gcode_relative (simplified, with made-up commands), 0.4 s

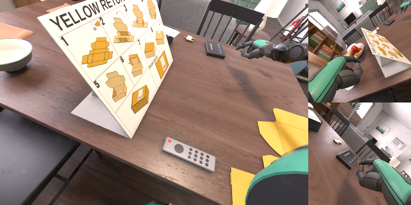R 521 -663 817, 33 -14 -94, 87 -35 35, 0, tips 33 78 95, 29 110 122, 6 40 64, -10 38 59, -22 37 55. L 443 125 1060, 11 -8 -99, -78 61 -13, 0, tips 33 -78 95, 29 -110 122, 5 -40 64, -10 -38 58, -22 -38 54. Base. Head -26 33. Camera 225 -40 1113, 52 -37 -77, -41 -90 15

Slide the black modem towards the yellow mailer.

T1 G91 G1 X0.3 Y0.1 Z-0.1 A0.0 B0.0 C0.0 S0.2
M100 (base) 44.2 1.3 3.9
